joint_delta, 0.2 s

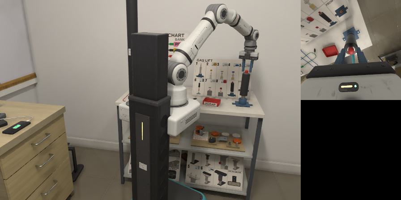R joints 19 41 76 0 64 -18, 661 -207 244, -1 0 -100, -1 -100 0, 36. Torso joints 488. Base. Camera -992 -607 606, 76 55 -34, 58 -81 0

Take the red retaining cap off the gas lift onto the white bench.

R500501502500497500500 B500500500
